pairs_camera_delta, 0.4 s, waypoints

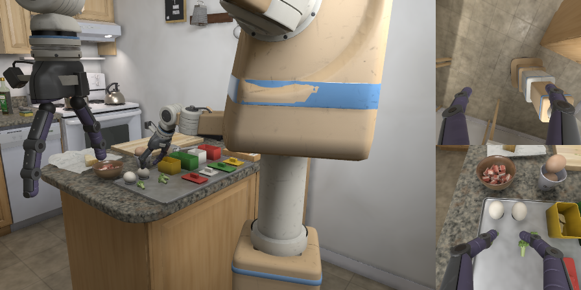R -248 68 1168, -44 71 54, 61 -20 77, 38, tips 0 -28 147, 0 27 147. L -211 31 461, -1 96 27, 23 -26 94, 126, tips 0 75 146, 0 -74 147. Base. Camera 1376, 1 -96 -27

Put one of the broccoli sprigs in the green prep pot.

R: position x=-24 y=+24 z=-27 rotation rx=+0.1 ry=+0.7 rz=+0.1 thumb thumb_x=+0 thumb_y=+0 thumb_z=+0 index index_x=+0 index_y=+0 index_z=+0 | L: position x=+0 y=+0 z=+0 rotation rx=+0.0 ry=+0.0 rz=+0.1 | base forward=+0 left=+0 turn_left=+0.0
